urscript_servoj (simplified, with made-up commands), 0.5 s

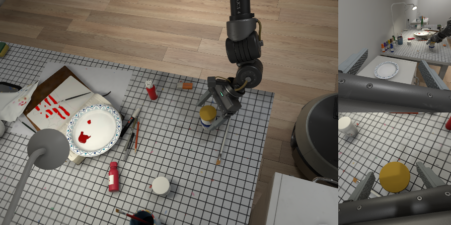R joints 17 83 -65 106 -14 -55 -45, 381 -653 81, 43 -53 -73, -78 -63 0, 90. L joints 20 28 -22 127 -46 -13 -144, 471 42 328, 41 -90 -10, -87 -36 -33, 110. Torso joints 796. Camera 798 -505 919, -41 -28 -87, -32 93 -15
right: servoj([0.2960, 1.4444, -1.1325, 1.8493, -0.2444, -0.9557, -0.7924])
right: rq_move(47)
left: servoj([0.3453, 0.4916, -0.3924, 2.2189, -0.8075, -0.2345, -2.5121])
left: rq_move(0)
set_torso([0.796])

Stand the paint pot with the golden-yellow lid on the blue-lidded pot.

right: servoj([0.3000, 1.5374, -1.1089, 2.0754, -0.4016, -1.0757, -0.6198])
right: rq_move(1)
